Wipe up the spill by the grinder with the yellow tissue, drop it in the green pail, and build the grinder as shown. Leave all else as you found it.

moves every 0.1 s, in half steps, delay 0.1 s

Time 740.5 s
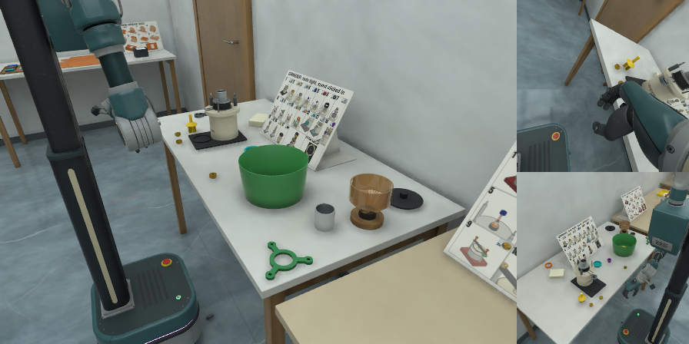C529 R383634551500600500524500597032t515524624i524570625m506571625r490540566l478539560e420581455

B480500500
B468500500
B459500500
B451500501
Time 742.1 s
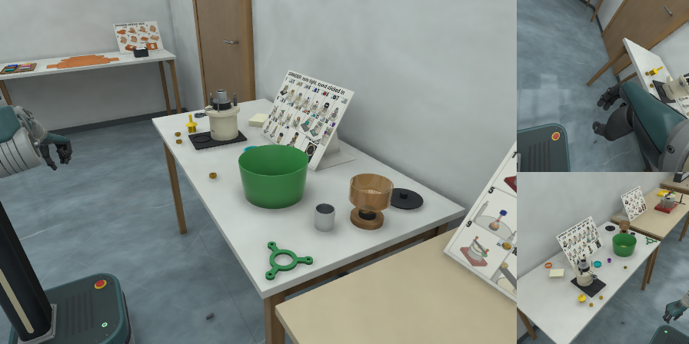C529 R318634520500600501523499597032t515524624i524570625m506571625r490540566l478539560e356581425

hold
hold
hold
hold
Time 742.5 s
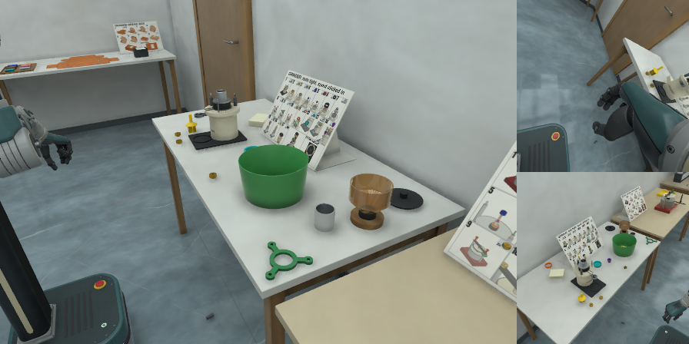C529 R319634521500600500523500597032t515524624i524570625m506571625r490540566l478539560e356581425

hold
Rt500496501i499505501m500496498
Rt500485502i497517502m499484487
Rt500475501i496527500m499476471
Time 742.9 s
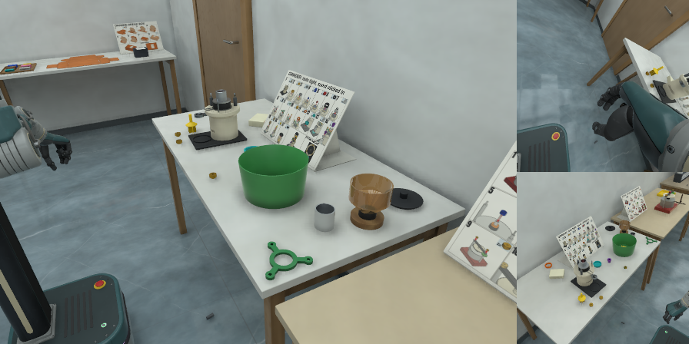C529 R319634521500600500523500597034t515521625i523573626m506568623r490540566l478539560e356581425

Rt500471498i493525498m500479457
Rt500478497i494518496m501489468
hold
Rm500499494
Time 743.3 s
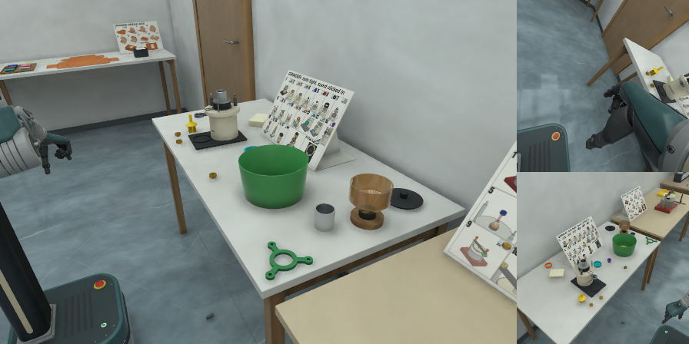C529 R319634521500600500523500597070t515489623i516604624m506543579r490540566l478539560e356581425

Rm500501495
hold
Rt500501500i499497501
R513498500501496497500t500506501i499487502
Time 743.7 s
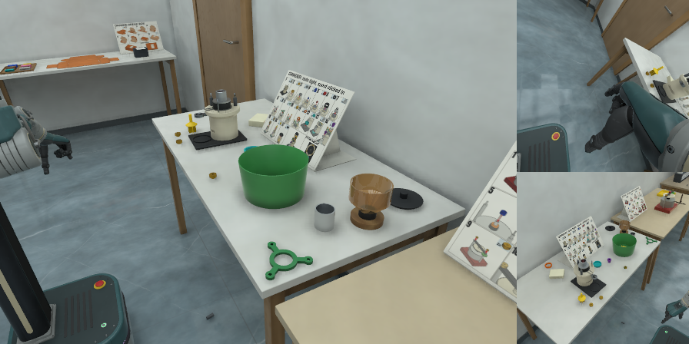C529 R319634521500600500523500597071t515488623i515605624m506544574r490540566l478539560e356581425

R534496496505490493500t500511501i500482502
R561494492508484489500t500515501i500485501
R581492488511478486500t500513500i500489500
R597492487511476481500t500512500i500489500e584456466
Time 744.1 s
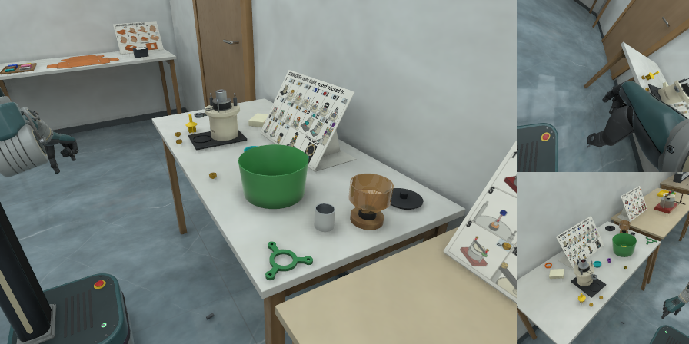C529 R330633519507600506512493599046t515503624i515585626m506544574r490540566l478539560e366577420

R602492484511474478500t500513500i500489500e586448465
R605490485511472478500t500513500i500494500
R605490482511472477500t500511500i500494500
R605490482508472476500t500501500i500495499
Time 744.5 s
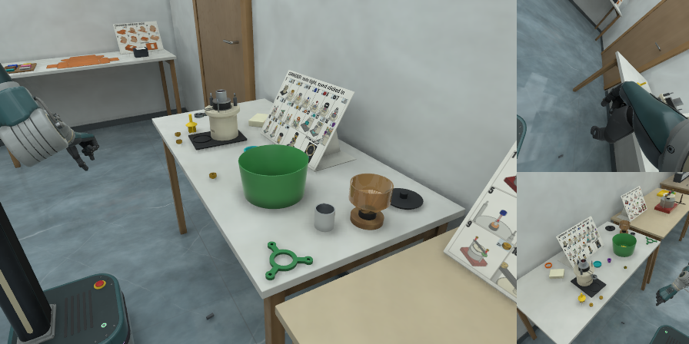C529 R353631516521596517491485598026t515518624i515575626m506544574r490540566l478539560e383566413

R604490483508474476500i500499500
R605490485508474476500t500502500i500499500e554438473
R604490483507474474500i500497500e549438477
R606488484504474473500t500501500i500499500e541442479
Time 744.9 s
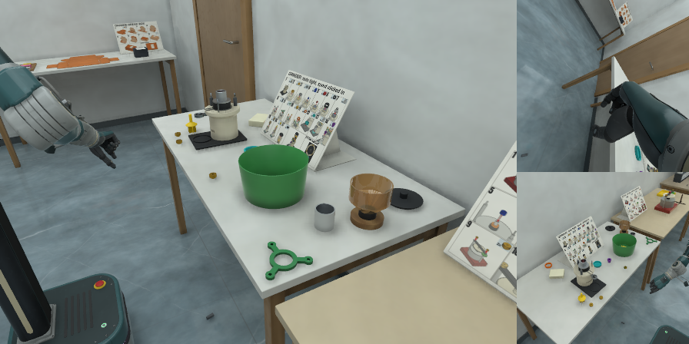C529 R376628513534590528469483593023t515519624i515572625m506544574r490540566l478539560e394553407

R605490482503476471500t500501500e532448479
R604490483503476471500t500501500
R602490484503476471500
R600490485502478472500
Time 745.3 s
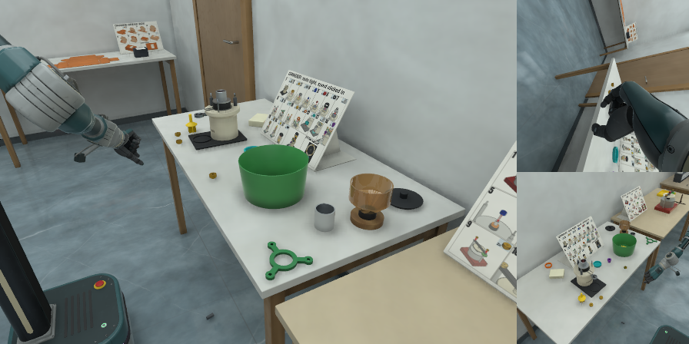C529 R399626509547580537449490586022t515520624i515572625m506544574r490540566l478539560e400543404

R594490486502480472500
R578492490500484478500
R556494492500490482500
R531496495499494489500
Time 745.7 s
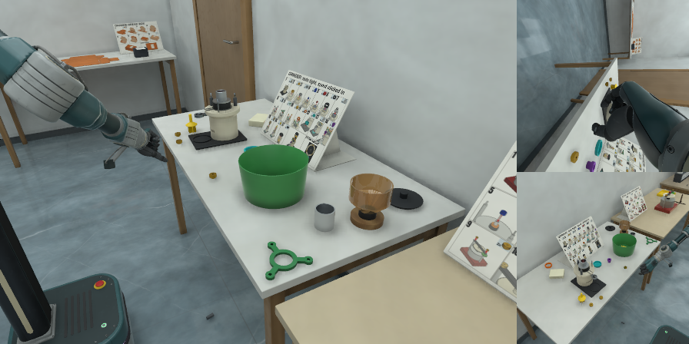C529 R416624507555572544439499579022t515521624i515572625m506544574r490540566l478539560e401539402

hold
hold
R496498502
hold
R498500501
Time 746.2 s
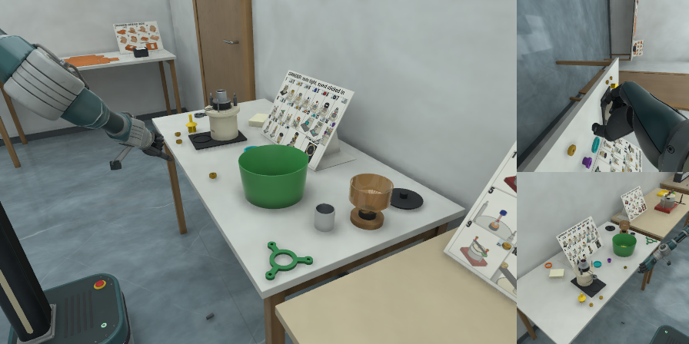C529 R418624507555571544438500578022t515521624i515572625m506544574r490540566l478539560e402539402

R498506501e496510497
R498514501e496518497
R496520502e499524498
R498526501e499528498
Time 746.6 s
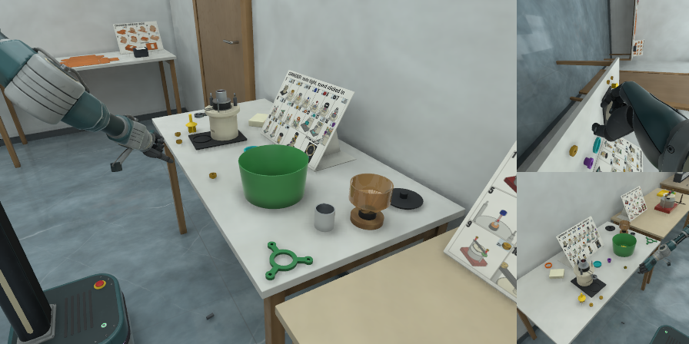C529 R418627507555571544438500578022t515521624i515572625m506544574r490540566l478539560e401542402

R498532501e499534498
R498538501e499540498
R496544502e497546499
R496550502e496552500
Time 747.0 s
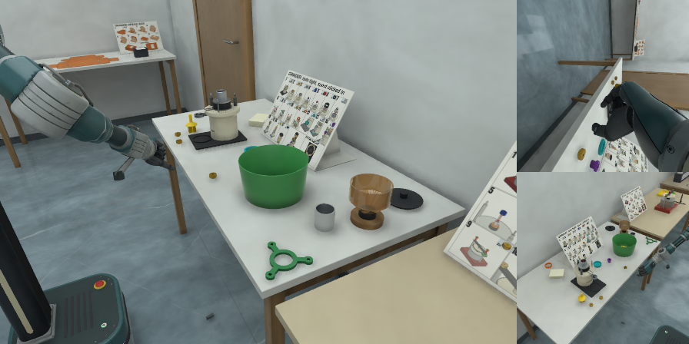C529 R418635507555571544438500578022t515521624i515572625m506544574r490540566l478539560e401550402

R498554501e493554499
R498546501e495548498
R498538501e496542497
R497538499e498540496
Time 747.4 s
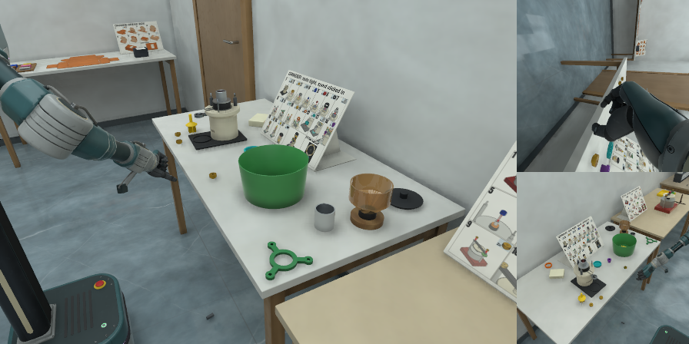C529 R418645507555571544438500578022t515521624i515572625m506544574r490540566l478539560e400561402

R497542499e499542498
R498542501e500544500
R498542501e500544500
R498540501e499542498
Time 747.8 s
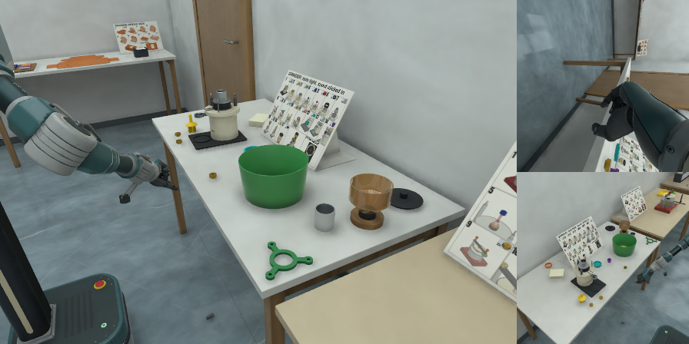C529 R418654507555571544438500578022t515521624i515572625m506544574r490540566l478539560e400570402

R498542501e499542498
R498540501e500542500
R496540502e500542500
R498542501e499542498
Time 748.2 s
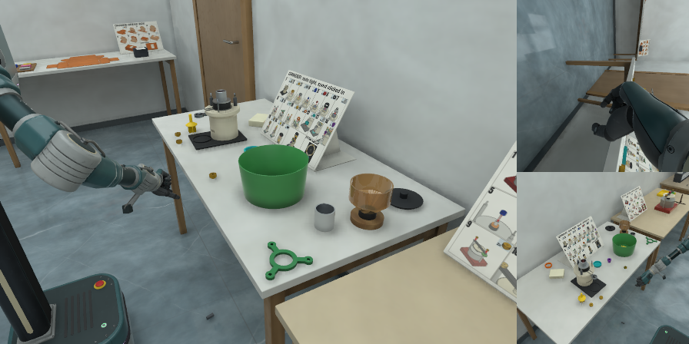C529 R418663507555571544438500578022t515521624i515572625m506544574r490540566l478539560e400579402

R498542501e499544498
R498544501e499546498
R498542501e499544498
R497542499e499542498
